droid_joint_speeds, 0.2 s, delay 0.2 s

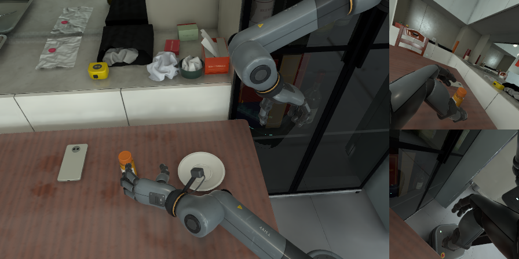R joints 105 24 -106 69 -61 106 2, 477 -12 1006, 0 -1 -100, -58 -81 1, 66, tips 17 5 124, 27 88 125, 6 88 125, -16 88 121. L joints 6 7 -1 87 -14 -16 90, 687 284 897, 77 -51 -39, -60 -78 -15, 73, tips 17 -2 124, 28 -91 125, 6 -92 125, -17 -92 121. Torso joints 678. Camera 290 537 1542, 45 -51 -73, -76 -65 -1

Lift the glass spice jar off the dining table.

[-0.18, 0.27, 0.02, 0.00, 0.58, -0.33, 1.16, 0.31, 0.000, 0.000, 0.000, 0.000, 0.000, 0.000, 0.000, 0.000, 0.000, 0.000, 0.000, 0.000, 0.31, -0.13, 0.35, -0.65, 0.19, 0.46, -0.07, 0.24, 0.000, 0.000, 0.000, 0.000, 0.000, 0.000, 0.000, 0.000, 0.000, 0.000, 0.000, 0.000, -0.002]
